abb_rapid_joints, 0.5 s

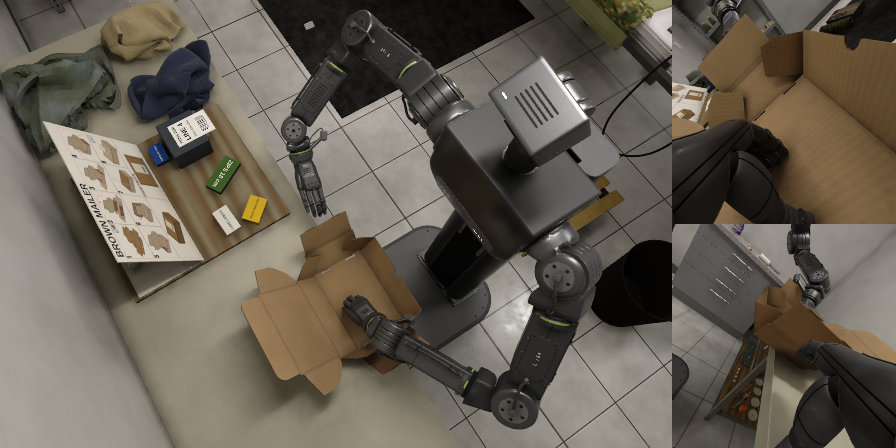R joints -30 71 -7 103 127 -49 -101, 302 -317 875, 6 25 -97, 22 94 26, 81, tips 13 -30 90, 18 110 90, 4 111 91, -10 109 89, -26 104 71. L joints 35 37 -74 104 62 -47 -32, 363 25 835, 1 0 -100, -4 100 0, 58, tips 12 -3 104, 18 -75 106, 3 -73 105, -10 -76 102, -23 -77 91. Torso joints 826. Base. Camera 596 178 2189, -21 -28 -94, -85 53 3
T_ROB_R: MoveAbsJ [-29.6,71.4,-7.4,102.9,126.6,-48.8,-101.0], vmax, fine, tool0;
T_ROB_R: g_MoveTo 80.6;
T_ROB_R: Set_thumb [12.6,-30.0,89.8];
T_ROB_R: Set_index [17.7,109.6,89.8];
T_ROB_R: Set_middle [3.8,110.7,91.0];
T_ROB_R: Set_ring [-10.2,109.5,89.3];
T_ROB_R: Set_little [-25.7,104.4,70.8];
T_ROB_L: MoveAbsJ [35.1,36.8,-74.2,103.6,62.4,-47.5,-31.9], vmax, fine, tool0;
T_ROB_L: g_MoveTo 58.2;
T_ROB_L: Set_thumb [12.3,-3.0,104.4];
T_ROB_L: Set_index [17.8,-74.6,105.6];
T_ROB_L: Set_middle [3.0,-73.1,105.4];
T_ROB_L: Set_ring [-10.1,-76.2,102.0];
T_ROB_L: Set_little [-23.2,-77.2,90.9];
Set_torso [826.0];
Set_base [0.0,0.0,0.0];

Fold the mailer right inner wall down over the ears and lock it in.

T_ROB_R: MoveAbsJ [-24.1,65.4,-10.0,100.5,127.5,-53.2,-103.0], vmax, fine, tool0;
T_ROB_R: Set_thumb [12.6,-25.4,94.6];
T_ROB_R: Set_index [17.7,102.6,94.9];
T_ROB_R: Set_middle [3.8,104.6,96.1];
T_ROB_R: Set_ring [-10.2,103.5,94.5];
T_ROB_R: Set_little [-24.2,99.4,76.2];
T_ROB_L: MoveAbsJ [39.1,41.2,-71.2,108.1,79.2,-50.8,-44.2], vmax, fine, tool0;
T_ROB_L: g_MoveTo 26.9;
T_ROB_L: Set_thumb [14.4,-31.3,100.4];
T_ROB_L: Set_index [17.7,-60.4,104.5];
T_ROB_L: Set_middle [3.1,-63.1,103.6];
T_ROB_L: Set_ring [-10.0,-68.6,102.0];
T_ROB_L: Set_little [-23.3,-70.4,92.0];
Set_base [0.0,-0.1,0.0];
